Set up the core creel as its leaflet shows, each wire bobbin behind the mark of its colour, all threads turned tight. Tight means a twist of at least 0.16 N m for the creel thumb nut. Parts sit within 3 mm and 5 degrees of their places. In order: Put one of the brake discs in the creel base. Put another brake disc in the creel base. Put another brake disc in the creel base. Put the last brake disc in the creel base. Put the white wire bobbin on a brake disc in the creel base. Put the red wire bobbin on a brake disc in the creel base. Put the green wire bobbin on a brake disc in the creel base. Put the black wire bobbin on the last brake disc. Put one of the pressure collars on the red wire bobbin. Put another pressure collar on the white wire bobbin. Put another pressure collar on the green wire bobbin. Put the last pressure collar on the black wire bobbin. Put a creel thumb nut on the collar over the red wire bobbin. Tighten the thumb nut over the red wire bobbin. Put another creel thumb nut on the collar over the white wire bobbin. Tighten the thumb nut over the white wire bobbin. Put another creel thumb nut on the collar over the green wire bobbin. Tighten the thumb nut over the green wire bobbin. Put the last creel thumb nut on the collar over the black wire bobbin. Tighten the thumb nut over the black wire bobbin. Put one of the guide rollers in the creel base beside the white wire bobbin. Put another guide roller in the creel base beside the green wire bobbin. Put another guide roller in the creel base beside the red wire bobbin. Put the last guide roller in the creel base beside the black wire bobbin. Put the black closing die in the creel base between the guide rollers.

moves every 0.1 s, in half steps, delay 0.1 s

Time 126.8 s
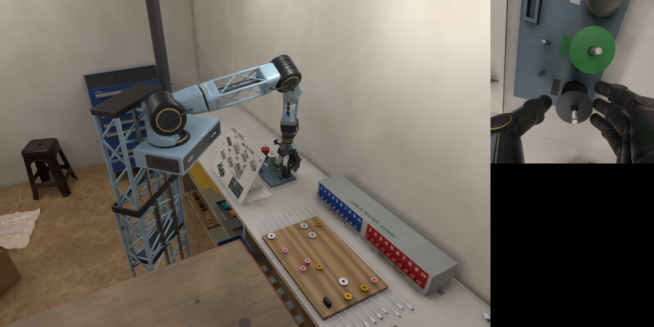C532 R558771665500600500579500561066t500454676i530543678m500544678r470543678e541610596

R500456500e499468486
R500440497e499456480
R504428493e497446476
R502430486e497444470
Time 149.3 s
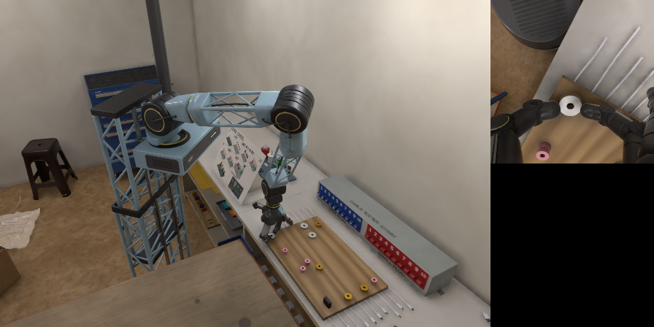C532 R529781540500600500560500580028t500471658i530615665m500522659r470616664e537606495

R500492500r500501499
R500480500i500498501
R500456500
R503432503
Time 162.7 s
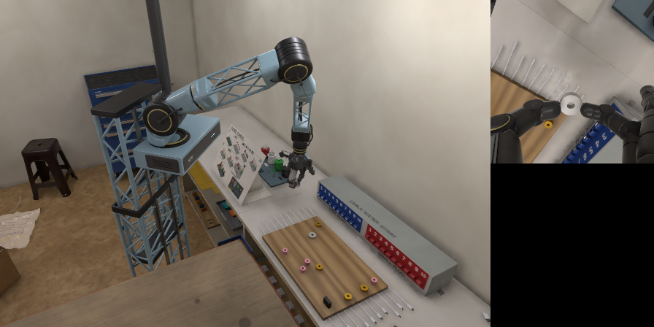C532 R562747602500600500557500582028t500471658i530611668m500522661r470616664e542582541

R480500634e510522594
R480500634e507524592
R481500633501498499500e503526593
R480498634e500528591
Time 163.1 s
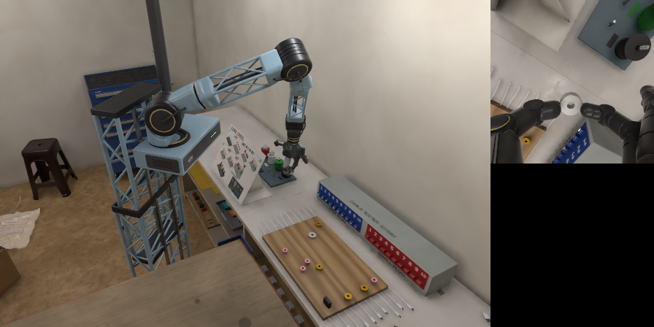C532 R558747631500600500556500583028t500471658i530611668m500522661r470616664e544587561

R478500633e497532591
R480500634e493534593
R480502634e490538593
R481504633e487542593
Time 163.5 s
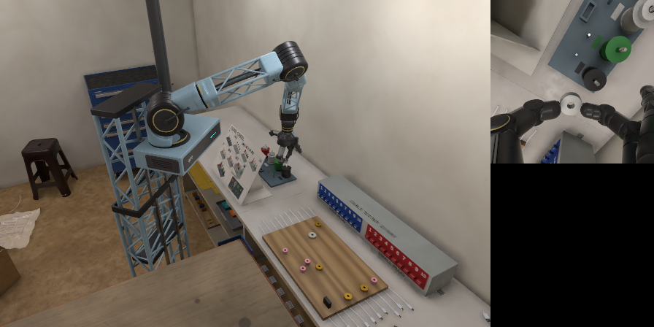C532 R554747659500600500556500583028t500471658i530611668m500522661r470616664e542595580

R481512624e486548589
R484520609e484550582
R488532580e487552566
R492538552501498499500
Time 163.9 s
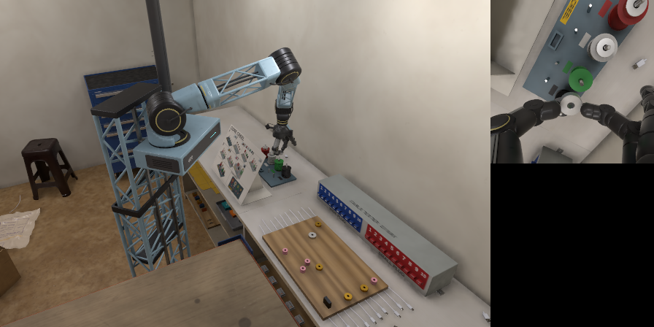C532 R550752682500600500556501583028t500471658i530611668m500522661r470616664e539606597

R496536523
R500526506
R500514497
hold
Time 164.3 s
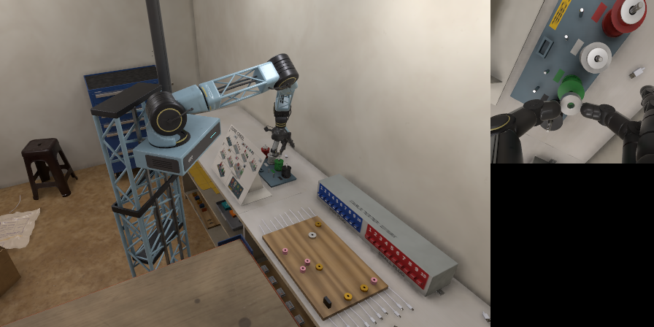C532 R550758685500600500555500583028t500471658i530611668m500522661r470616664e539611600

hold
hold
R503506497
R504512498
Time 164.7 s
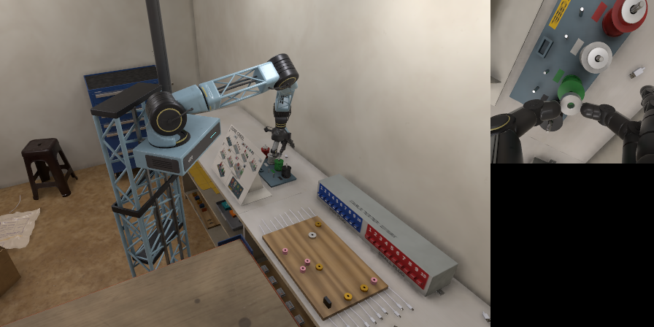C532 R550758685500600500555500583028t500471658i530611668m500522661r470616664e539611600

R501518499
R500522500
R499528499
R499530499
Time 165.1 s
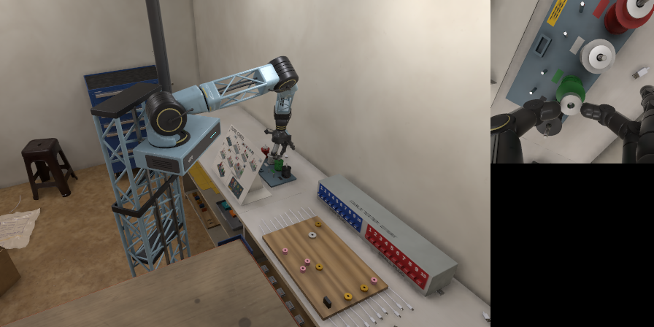C532 R550763685500600500555500583028t500471658i530611668m500522661r470616664e539614601

R500524500
R500514500i500499500m500496498
R500506500
Rt500501500m500497499
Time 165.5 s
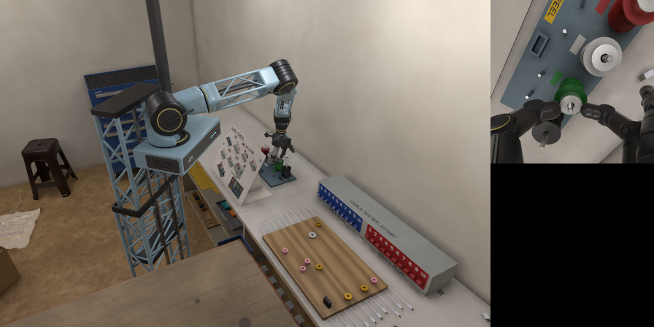C532 R550766685500600500555500583027t500471658i530609668m500522660r470616664e539617602

Ri500501500m500499500
Rt500500499m500501500
Rt500499499
R499500499t500499500m500502500
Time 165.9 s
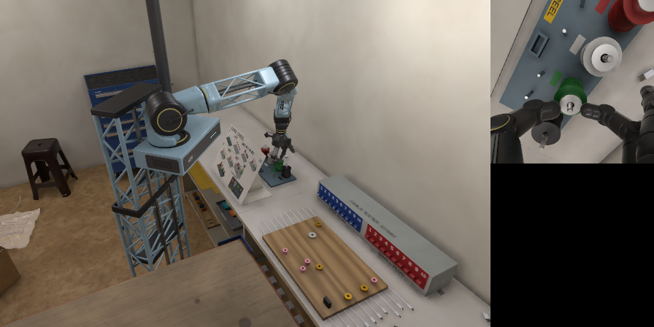C532 R550766685500600500555500583028t500471658i530611668m500522660r470616664e539617602

Rt500498500i500501499m500503500
Rt500495500i500507495m500507500r500504496
Rt500494500i500510492m500508500r500506495
Rt500496500i500510492r500505496
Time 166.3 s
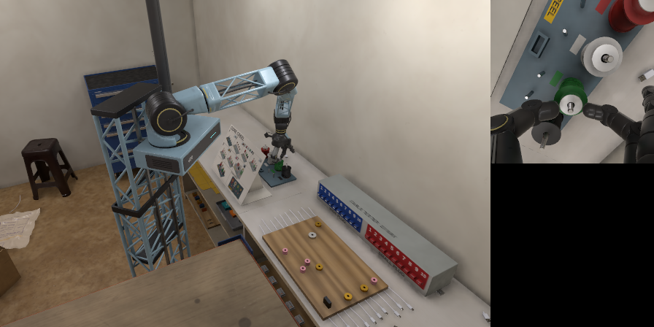C532 R550767685500600500555500583038t500467658i530616664m500528660r470617664e539617602

Rt500499501i500507494r500508493
Rt500499501i500505496m500503500
R500490500t500499500
R500478500e504490490
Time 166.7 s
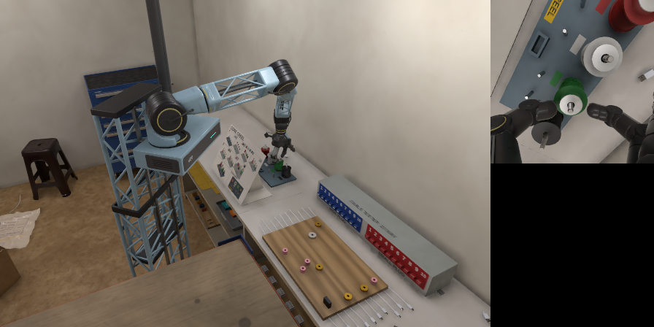C532 R550766685500600500555500583044t500465658i530624657m500533660r470623659e538617602

R501458499
R501442493
R505438473
R509450444
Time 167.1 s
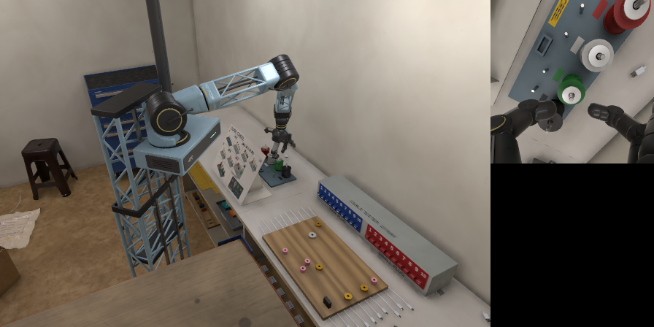C532 R550756683501600501555499583045t500465658i530624657m500533660r470623659e539608598

R516464410499502501500e517450430
R521474383499504501500e520450411
R523484368499508501500e517452408
R524492364499512501500e514458406
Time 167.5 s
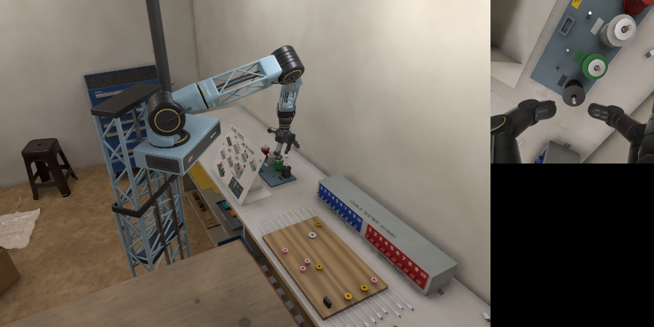C532 R555750660501600500558499582045t500465658i530624657m500533660r470623659e542597582

R523498363499514501500e511464406
R524500361499514501500
R523500363499514501500
R524500364500514500500e500472409
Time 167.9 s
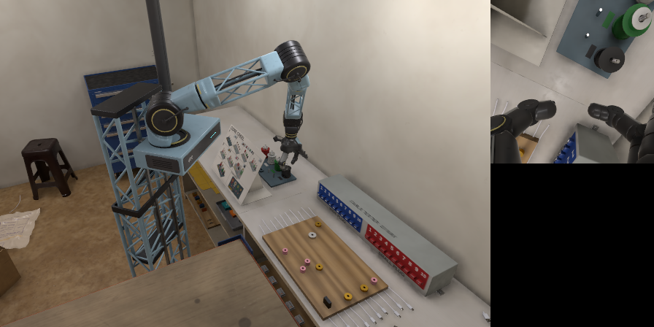C532 R560750632500600500566500575045t500465658i530624657m500533660r470623659e544589563

R524500364500516500500e497474407
R526500362499516501500e494478407
R524500364499514501500e493482408
R523500365499514501500e490486408
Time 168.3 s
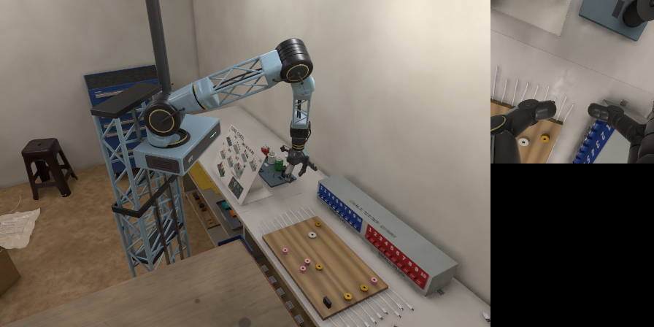C532 R565750603500600500573500568045t500465658i530624657m500533660r470623659e543584543

R523500365500516500500e486486407
R523500363500516500500e482490406
R524500364500514500500e480492405
R524504364499514501500e479500406
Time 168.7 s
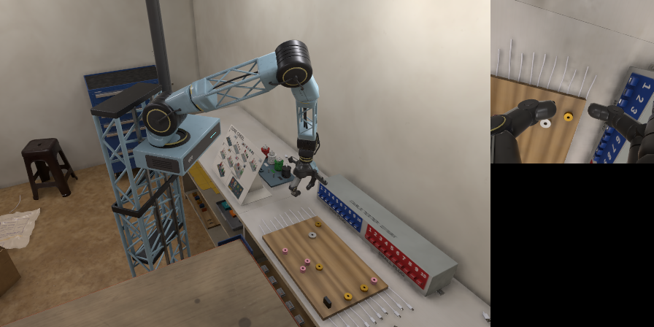C532 R570750574500600500580499560045t500465658i530624657m500533660r470623659e539581523

R525520367499514501500e482514409
R523536371500512500500e485530417
R520560390500508500500e496548435
R515582414499506499500e509566457
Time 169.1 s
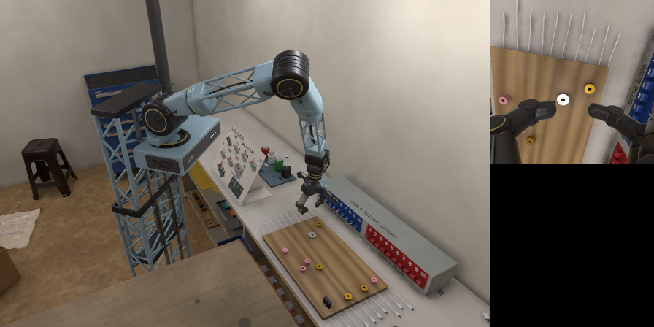C532 R575757548500600501585500553045t500465658i530624657m500533660r470623659e536587506

R510590447
R504584474
R501562493
R500538500
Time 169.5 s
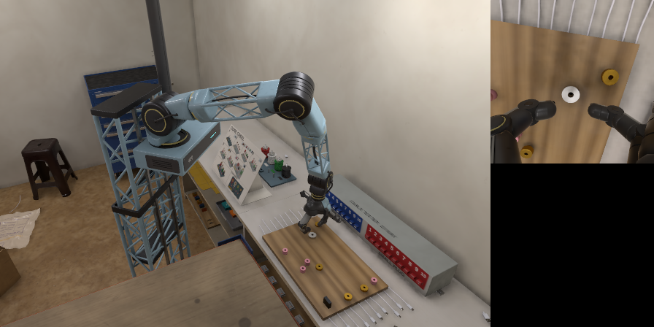C532 R576774540499600500586500551045t500465658i530624657m500533660r470623659e540601504

R500518500
hold
hold
hold
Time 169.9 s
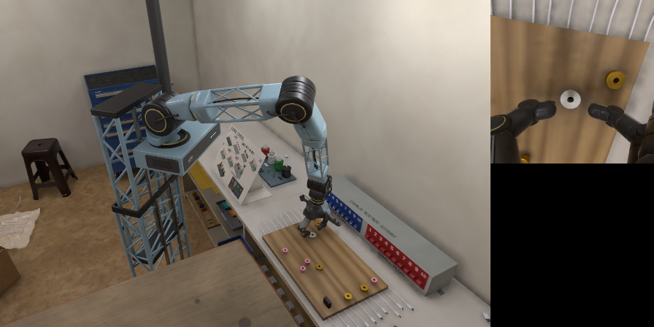C532 R576776540500600500586500552045t500465658i530624657m500533660r470623659e541603505

hold
R500510500
R500520500
R497526500
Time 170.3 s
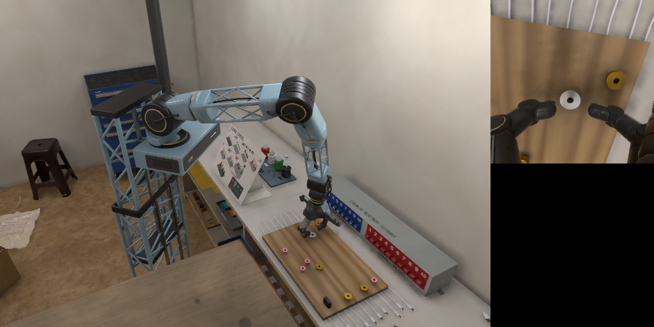C532 R576778540500600500586500552045t500465658i530624657m500533660r470623659e542605506

R499522499
R500512500
hold
hold
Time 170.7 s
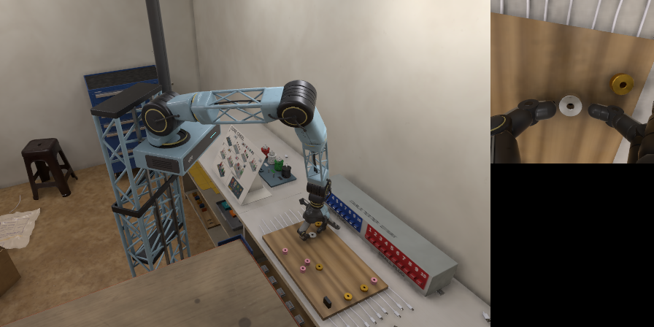C532 R576781540500600500586500552045t500465658i530624657m500533660r470623659e542607507

Rm500498500
Rt500503500m500495500
Rm500495500
Rt500504500m500495500
Rt500506500m500495500
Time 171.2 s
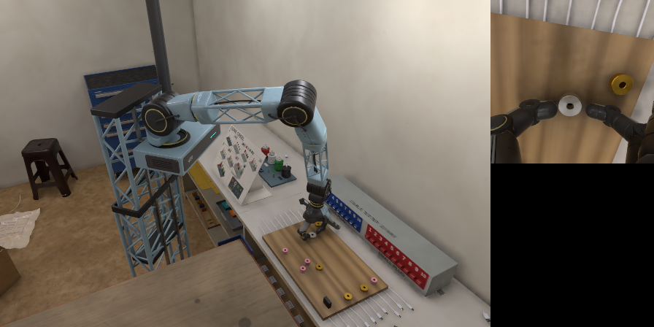C532 R576781540500600500586500552038t500467658i530624657m500528660r470623659e542607507

Rm500495500
Rt500504500m500495500
Rt500503500m500495500
Rt500499499m500499499
Rt500500499i500497502m500497498r500499500
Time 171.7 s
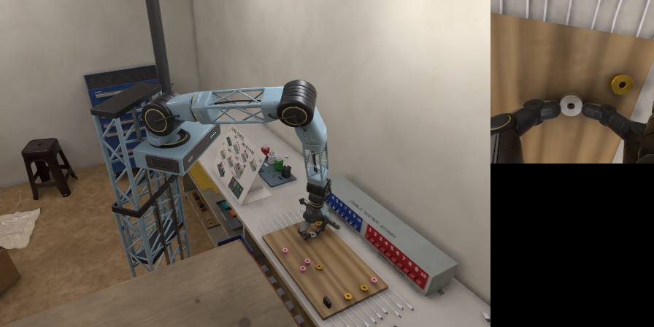C532 R576781540500600500586500552029t500471658i530624657m500524661r470623659e542607507

Ri500495505r500497502
Rt500502499i500492506m500497499r500497503
Ri500492506r500499501
Ri500493505
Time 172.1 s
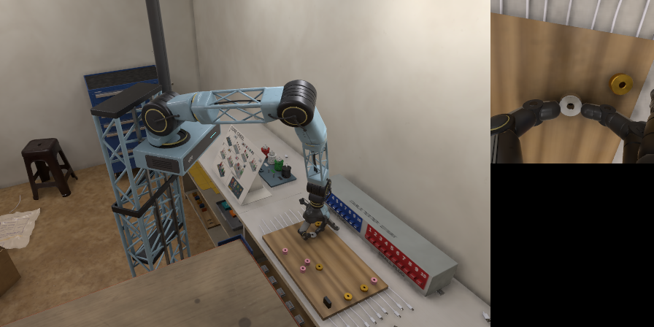C532 R576781540500600500586500552028t500471658i530618663m500523659r470617664e542607507

Ri500495504r500499500
Ri500496503
R499492499r500499500e495496488
R499480499r500495504e492486485
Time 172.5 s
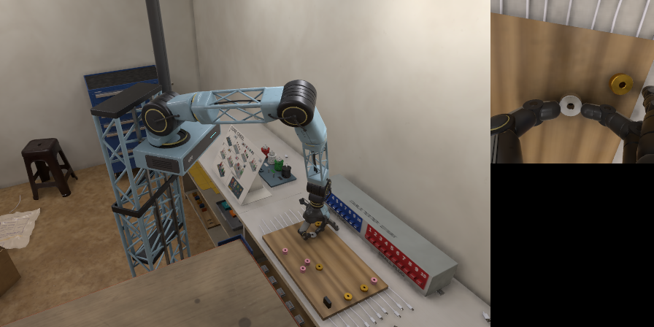C532 R576781540500600500586500552028t500471658i530611667m500522659r470616664e542607506

R500458500t500502500m500497500r500494504e488468487
R499438504e484450491
R500412516t500503499r500498501
R495396530t500503499m500496499
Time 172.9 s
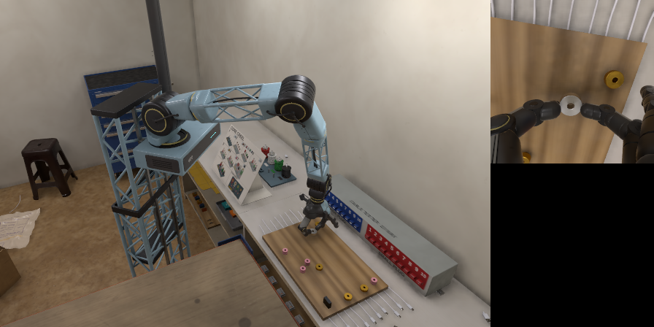C532 R576771541501600500586500552027t500471658i530611668m500522660r470610668e539596504

R492396557
R489412584e488434535
R487438608
R483460621
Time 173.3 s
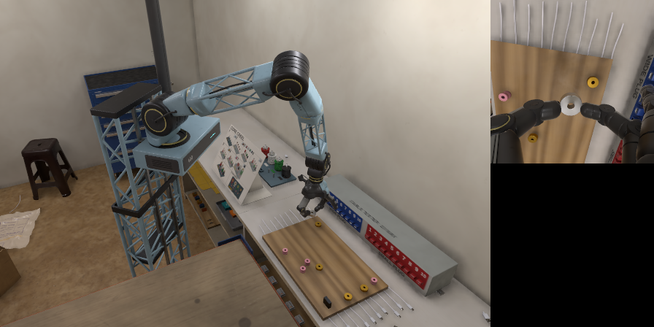C532 R574751554501600500586499552027t500472658i530611668m500522661r470610668e536581513

R482480631
R483492634e521502588
R482498631501498501500
R482500629
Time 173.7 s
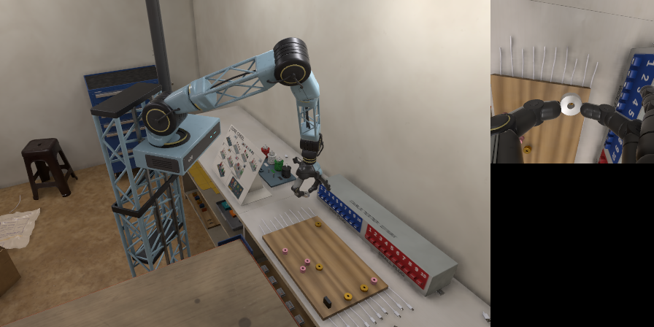C532 R571747582500600500586500552027t500472658i530611668m500522661r470610668e540580532

R481500633
R480500634e510514594
R483500631e508520590
R482500629e505522588
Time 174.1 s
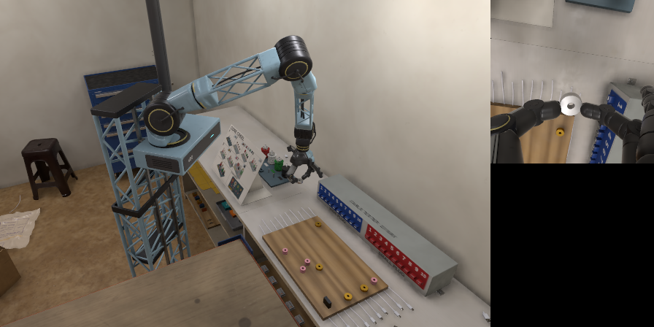C532 R566747610500600500585500552027t500472658i530611668m500522661r470610668e543583551

R482498631500498500500e503524591
R483500634e500528591
R484502633e498532589
R482506629e495536587
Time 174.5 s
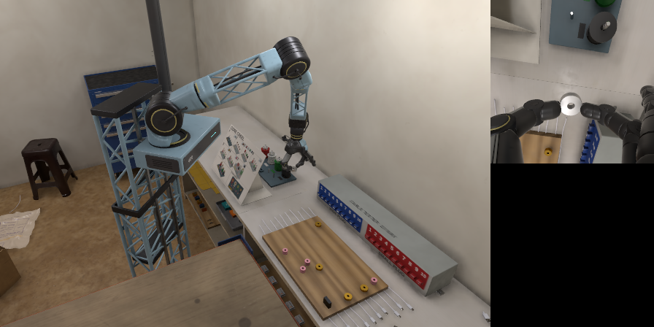C532 R563747638500600500585501553027t500472658i530611668m500522661r470610668e543589570

R483512621e494540583
R484522609e492544578
R489532579e494542561
R493538547e497540543
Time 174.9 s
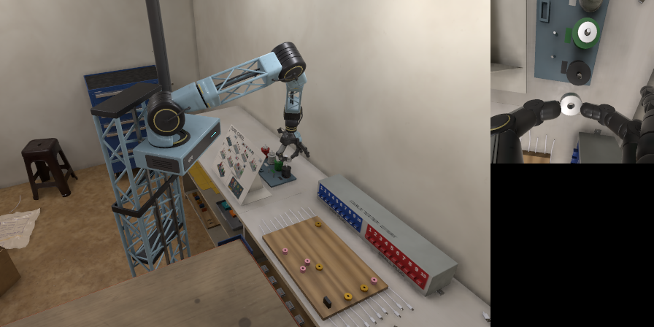C532 R559751662499600500585501553027t500472658i530611668m500522661r470610668e541599586

R497534519e501532523
R499526504e502520510
R501514499e500506503
Re500502500
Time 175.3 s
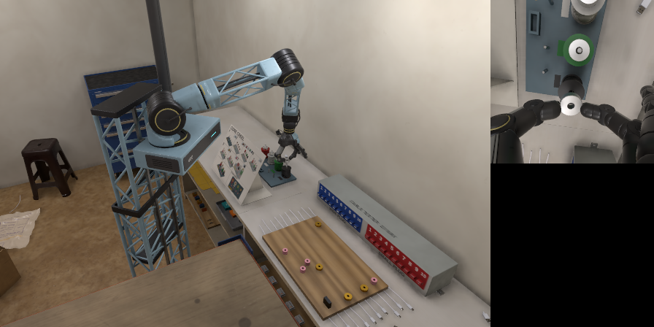C532 R559758666500600500585501553027t500472658i530611668m500522661r470610668e542604590

hold
hold
R500504497
R500512497
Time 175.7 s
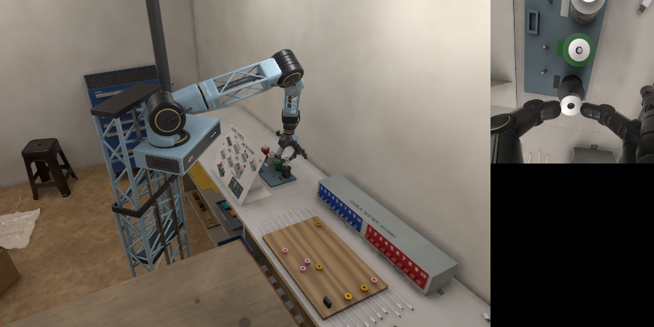C532 R559758666500600500585500553027t500472658i530611668m500522661r470610668e542604589

R499518499
R500522500
R499528499
R499530499
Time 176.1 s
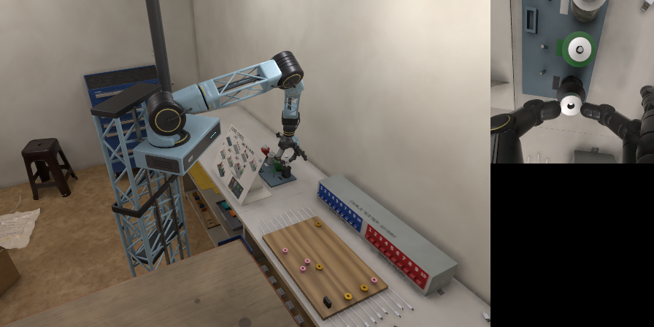C532 R559762666500600500585500553027t500472658i530611668m500522661r470610668e542607591

R500522500
R500516500
R500510500
Rt500502500m500497498
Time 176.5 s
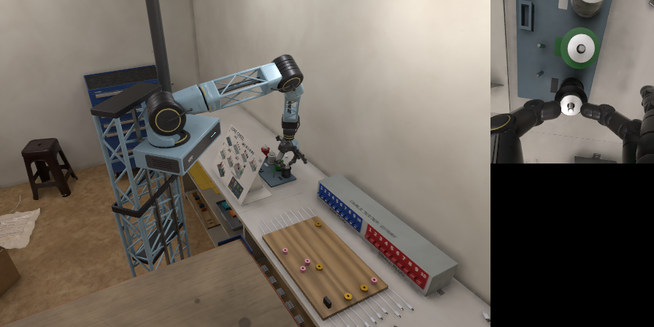C532 R559766666500600500585500553027t500472658i530611668m500522660r470610668e542610592

R499500499t500501500m500499500
Rt500500499m500501500
Rt500499499
Rm500502500
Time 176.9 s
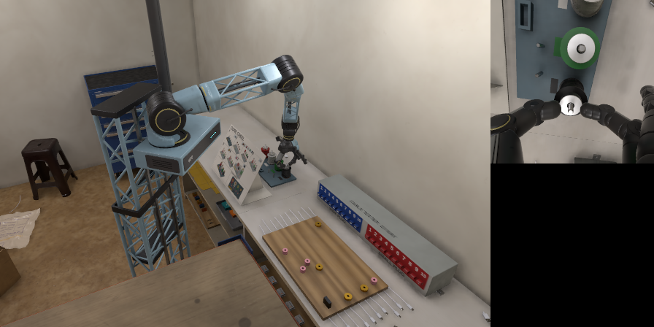C532 R559766666500600500585500553027t500472658i530611668m500522660r470610668e542610592

Rt500498500m500502500
Rt500496500i500502499m500504500r500502499
Rt500494500i500508495m500508500r500508495
Ri500510492r500510492
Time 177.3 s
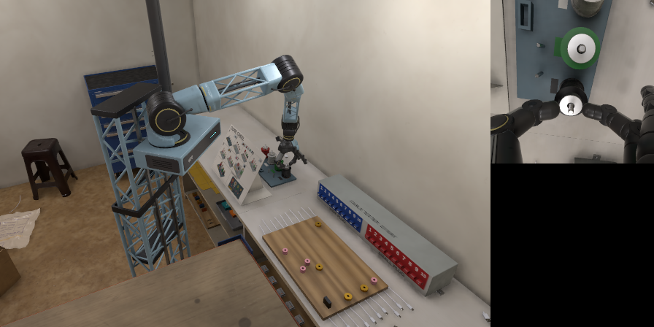C532 R559766666500600500585500553035t500468657i530614666m500527660r470614666e542610592

Rt500498501i500509493r500509493
Ri500507494r500505496
R500498500t500499500m500502499
R500488500t500499500m500502500r500504496
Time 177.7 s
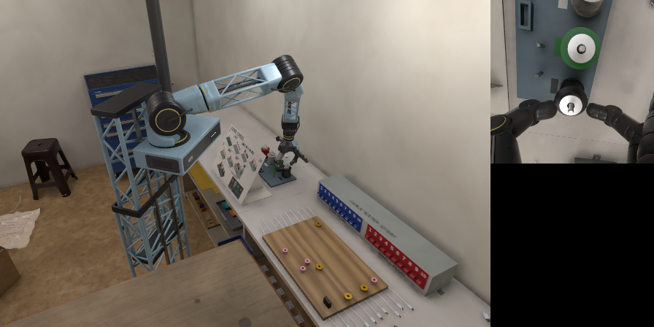C532 R559766666500600500585500553042t500466658i530623659m500531660r470621660e542610592

R500474500i500503497e501484490
R500450497m500501500r500504496e500466482
R502432491r500503497e497448476
R507434474e499448467
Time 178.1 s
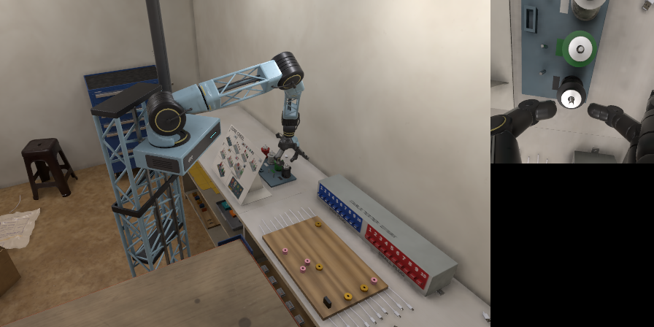C532 R559757665500600500585500553044t500465658i530622660m500533660r470620661e542603589

R512452457
R511474454r500503497
R511488464
R504498480r500503497
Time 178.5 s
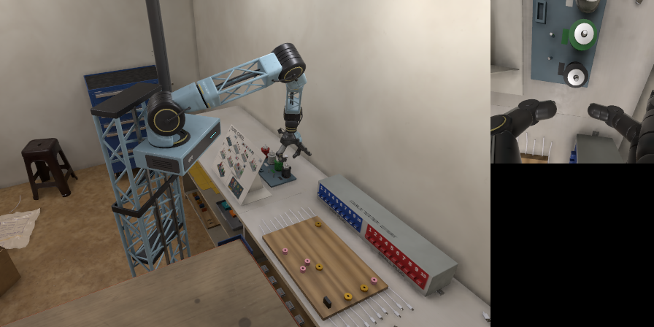C532 R561750657500600501585500553045t500465658i530622660m500533660r470619662e542596581

Rr500503497
Rr500503497
Rr500503497
hold
Rt500494506i500500499m500506506r500501499
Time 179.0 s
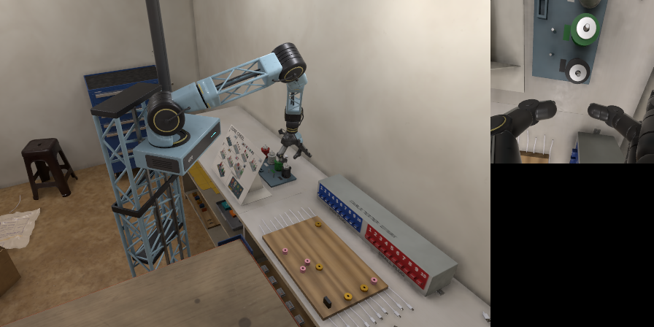C532 R562750656500600500585500553045t500465658i530622660m500533660r470616665e542596581

Rt500480517i500489508m500522516r500496503
R500498500t500461520i500483512m500542518r500487508
Rt500455512i500479512m500546510r500480510
Rt500463502m500529503r500485507
